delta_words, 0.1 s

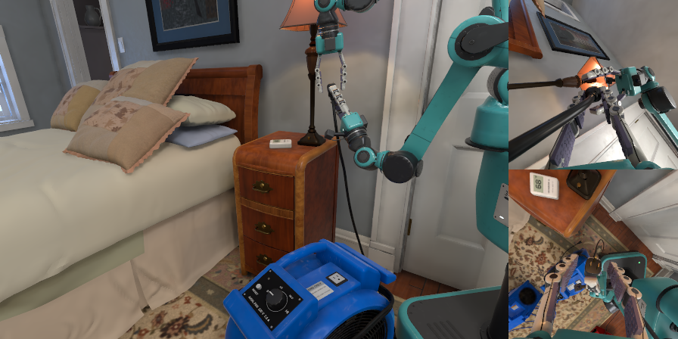R 259 89 1038, 11 99 7, 98 -10 -18, 60. L 262 117 1016, -25 -67 69, -16 -68 -72, 27. Camera 1052, -2 34 94, 100 5 0

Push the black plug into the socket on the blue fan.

R left 2 up 17 near 1 tipaway 0 L down 3 away 1 tipnear 3 tipright 1 close 12
